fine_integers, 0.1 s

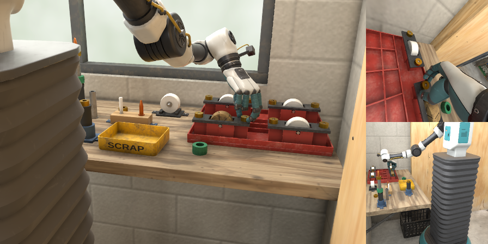R 451 -488 81, 0 0 -100, -75 -67 0, 32, tips 15 23 124, 24 70 125, 6 70 125, -10 40 66, -22 39 60. Base. Camera -542 -436 406, 93 12 -34, 13 -99 1
45110,-48807,8098,-28654,12839,82,3165,1510,2339,12396,2354,6995,12501,609,7012,12513,-1002,4014,6637,-2154,3909,6018,0,0,0

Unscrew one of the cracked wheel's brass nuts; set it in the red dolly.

44969,-48825,8084,-28658,12830,82,3197,1515,2317,12398,2352,7033,12496,691,7029,12493,-1008,4023,6666,-2125,3904,6036,-15,5,0
